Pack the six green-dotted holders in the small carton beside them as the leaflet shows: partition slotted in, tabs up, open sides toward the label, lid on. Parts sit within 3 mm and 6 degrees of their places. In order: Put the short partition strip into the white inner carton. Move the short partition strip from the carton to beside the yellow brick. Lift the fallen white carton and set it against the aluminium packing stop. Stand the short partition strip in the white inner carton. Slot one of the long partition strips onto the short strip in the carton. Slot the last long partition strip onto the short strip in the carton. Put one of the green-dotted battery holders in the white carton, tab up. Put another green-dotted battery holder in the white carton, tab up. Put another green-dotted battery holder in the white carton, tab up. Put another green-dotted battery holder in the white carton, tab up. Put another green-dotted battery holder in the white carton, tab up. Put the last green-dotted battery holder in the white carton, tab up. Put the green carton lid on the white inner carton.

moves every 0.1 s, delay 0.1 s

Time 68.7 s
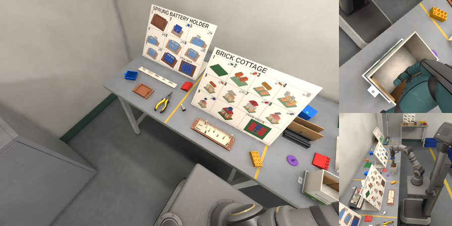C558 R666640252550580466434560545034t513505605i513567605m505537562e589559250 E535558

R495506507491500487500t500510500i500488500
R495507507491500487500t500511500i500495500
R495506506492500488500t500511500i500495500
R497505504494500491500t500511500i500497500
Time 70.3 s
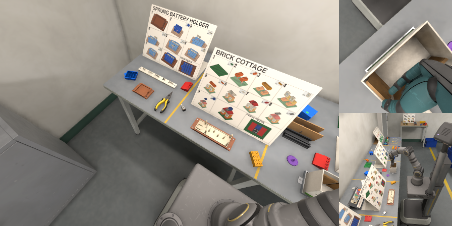C558 R665645254565561456449579534005t513526604i513552606m505537563e583556255 E535558

hold
hold
R501503500
R501506500
R501507500
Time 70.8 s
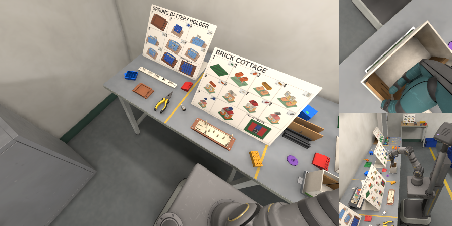C558 R664645254565561456449579534006t513526604i513552606m505537563e583557255 E535558

R500506500
R500504500
R499503501
R498501502
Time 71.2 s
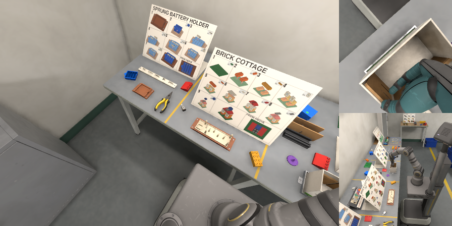C558 R665648254565561456449579534007t513525604i513552606m505537563e584557255 E535558

R496501503t500501500
R495500504
R494500504
R496499503t500502500
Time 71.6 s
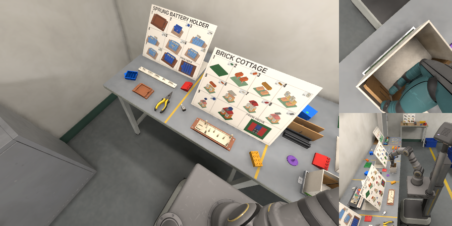C558 R663648255565561456449579534007t513524605i513552606m505537563e583557256 E535558

R498498502t500502500
R500497501
R500497501t500502500
Rt500500499
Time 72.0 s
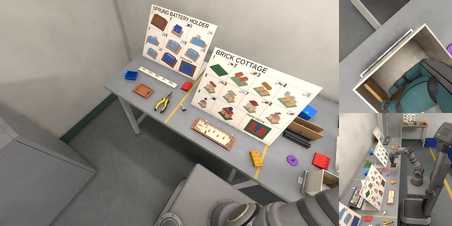C558 R662647256565561456449579534006t513526605i513552606m505537563e582556255 E535558

Rt500499500
Rt500499500
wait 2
R501500500503500505500e504503500
R501500500507500510500
